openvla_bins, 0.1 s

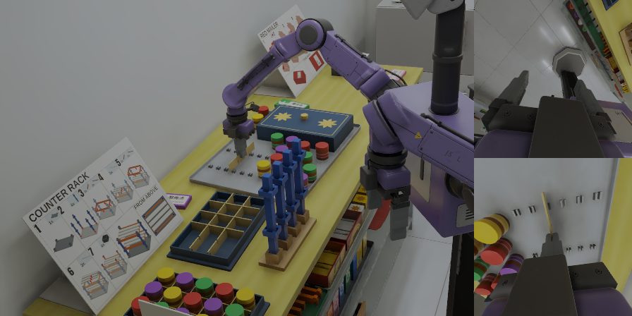R 15 -17 2031, 10 86 49, -86 -18 49, 1. L 281 112 1140, 11 86 49, -21 -47 86, 94. Base. Camera 1035, -11 -86 -49

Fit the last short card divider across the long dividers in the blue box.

124 130 113 129 138 134 0 128 128 128 128 128 128 255 128 128 128
